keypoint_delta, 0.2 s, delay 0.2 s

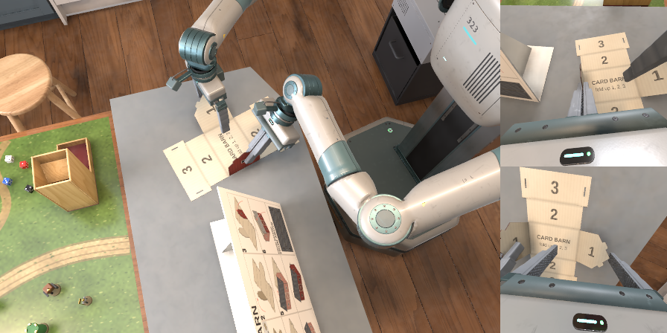R -111 1038 582, 4 100 -7, -51 8 86, 128. L -12 1043 440, -48 83 -29, -51 1 86, 2. Base. Camera 1937, -1 93 37, 100 1 0

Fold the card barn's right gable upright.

R504465494504476491533512441 L500500500501500498497500506 B500500500
